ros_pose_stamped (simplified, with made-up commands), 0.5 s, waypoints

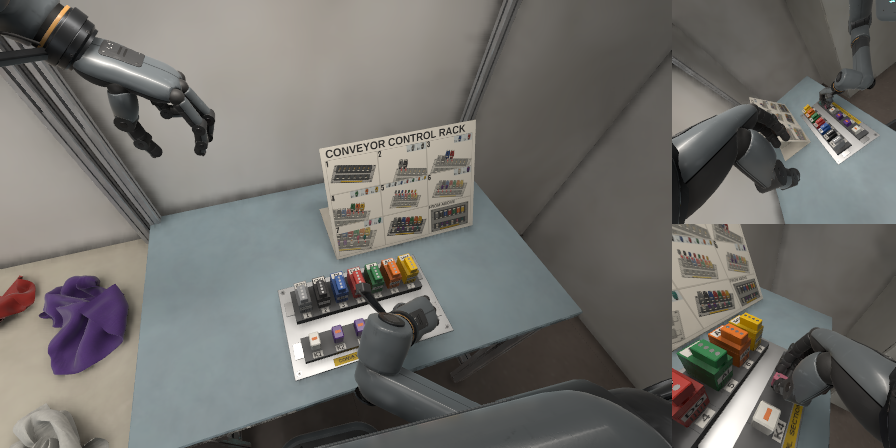R 354 -218 939, 35 2 -94, 15 -99 3, 7, tips 17 36 123, 25 60 124, 6 58 125, -14 42 56. L 516 135 1328, 0 1 -100, -3 100 1, 44, tips 17 -17 123, 26 -77 124, 6 -77 125, -13 -40 67. Base. Camera 123 -15 1598, 61 -13 -79, -20 -98 0
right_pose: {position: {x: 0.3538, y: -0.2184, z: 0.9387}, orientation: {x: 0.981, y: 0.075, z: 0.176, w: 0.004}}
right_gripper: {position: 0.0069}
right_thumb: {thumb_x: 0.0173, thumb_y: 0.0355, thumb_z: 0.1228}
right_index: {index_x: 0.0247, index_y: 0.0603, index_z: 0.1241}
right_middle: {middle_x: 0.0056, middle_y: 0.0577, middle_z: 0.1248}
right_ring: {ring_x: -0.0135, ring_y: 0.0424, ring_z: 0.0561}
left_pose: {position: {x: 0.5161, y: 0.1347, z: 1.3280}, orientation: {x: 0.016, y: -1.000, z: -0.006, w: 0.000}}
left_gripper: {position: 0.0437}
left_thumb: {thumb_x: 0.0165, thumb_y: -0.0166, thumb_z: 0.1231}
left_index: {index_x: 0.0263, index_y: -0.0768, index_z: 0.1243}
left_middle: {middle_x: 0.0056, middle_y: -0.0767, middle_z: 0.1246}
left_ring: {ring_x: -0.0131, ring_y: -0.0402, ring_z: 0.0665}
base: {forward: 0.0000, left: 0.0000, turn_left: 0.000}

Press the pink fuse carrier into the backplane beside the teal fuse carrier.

right_pose: {position: {x: 0.3542, y: -0.2190, z: 0.9426}, orientation: {x: 0.983, y: 0.082, z: 0.167, w: 0.009}}
right_gripper: {position: 0.0000}
right_thumb: {thumb_x: 0.0235, thumb_y: 0.0745, thumb_z: 0.1008}
right_index: {index_x: 0.0227, index_y: 0.0384, index_z: 0.1142}
right_middle: {middle_x: 0.0056, middle_y: 0.0362, middle_z: 0.1120}
right_ring: {ring_x: -0.0133, ring_y: 0.0420, ring_z: 0.0569}
left_pose: {position: {x: 0.5172, y: 0.1344, z: 1.3273}, orientation: {x: 0.016, y: -1.000, z: -0.006, w: 0.001}}
left_gripper: {position: 0.0436}
left_thumb: {thumb_x: 0.0165, thumb_y: -0.0167, thumb_z: 0.1231}
left_index: {index_x: 0.0262, index_y: -0.0768, index_z: 0.1243}
left_middle: {middle_x: 0.0056, middle_y: -0.0768, middle_z: 0.1246}
left_ring: {ring_x: -0.0133, ring_y: -0.0400, ring_z: 0.0657}
